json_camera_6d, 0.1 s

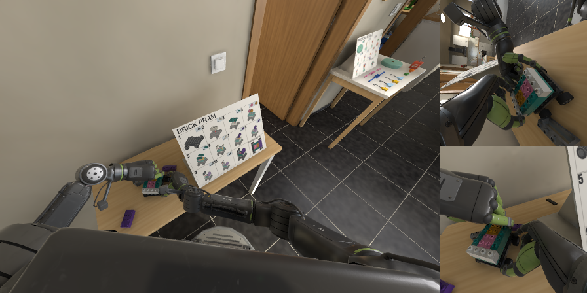R -244 173 657, -73 41 54, -2 -81 59, 51, tips 16 3 124, 16 93 126, 7 44 66, -10 41 59, -21 41 54. L -287 113 639, -1 7 100, -100 -1 0, 39, tips 15 -9 124, 15 -81 125, 6 -45 63, -10 -42 56, -22 -41 51. Base. Camera 1424, 0 -59 -80
{"right": {"position": [-0.244, 0.173, 0.657], "rotation": [-0.683, -0.423, -0.596, -0.016, -0.807, 0.591], "gripper": 0.051, "thumb": [0.016, 0.003, 0.124], "index": [0.016, 0.093, 0.126], "middle": [0.007, 0.044, 0.066], "ring": [-0.010, 0.041, 0.059], "little": [-0.021, 0.041, 0.054]}, "left": {"position": [-0.287, 0.113, 0.639], "rotation": [-0.011, 0.998, -0.068, -1.000, -0.011, -0.004], "gripper": 0.039, "thumb": [0.015, -0.009, 0.124], "index": [0.015, -0.081, 0.125], "middle": [0.006, -0.045, 0.063], "ring": [-0.010, -0.042, 0.056], "little": [-0.022, -0.041, 0.051]}, "base": [0.000, 0.000, 0.000]}

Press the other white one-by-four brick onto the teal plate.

{"right": {"position": [-0.243, 0.176, 0.661], "rotation": [-0.689, -0.421, -0.590, -0.017, -0.804, 0.594], "gripper": 0.036, "thumb": [0.012, 0.009, 0.125], "index": [0.016, 0.086, 0.127], "middle": [0.007, 0.043, 0.066], "ring": [-0.010, 0.041, 0.059], "little": [-0.021, 0.041, 0.053]}, "left": {"position": [-0.287, 0.118, 0.645], "rotation": [-0.011, 0.998, -0.069, -1.000, -0.011, 0.000], "gripper": 0.024, "thumb": [0.018, -0.044, 0.118], "index": [0.018, -0.052, 0.119], "middle": [0.006, -0.045, 0.063], "ring": [-0.011, -0.042, 0.056], "little": [-0.021, -0.042, 0.051]}, "base": [0.000, 0.000, 0.000]}
